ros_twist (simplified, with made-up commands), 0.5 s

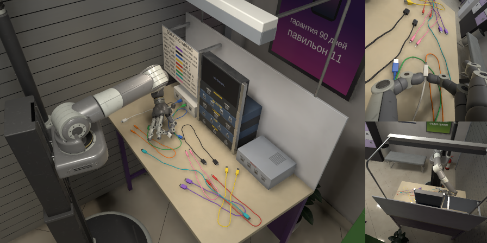R 502 210 62, -1 -74 -67, -85 -35 40, 5, tips 0 -17 158, 30 94 176, 0 11 160, -30 108 170. Camera 146 -994 1338, 25 68 -69, 94 -35 0

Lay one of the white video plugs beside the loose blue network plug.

twist: {linear: {x: 0.038, y: -0.036, z: 0.035}, angular: {x: -0.14, y: 0.40, z: 0.50}}
gripper: {position: 0.000}
thumb: {thumb_x: 0.000, thumb_y: 0.000, thumb_z: 0.000}
index: {index_x: 0.000, index_y: 0.000, index_z: 0.000}
middle: {middle_x: 0.000, middle_y: 0.000, middle_z: 0.000}
ring: {ring_x: 0.000, ring_y: 0.000, ring_z: 0.000}
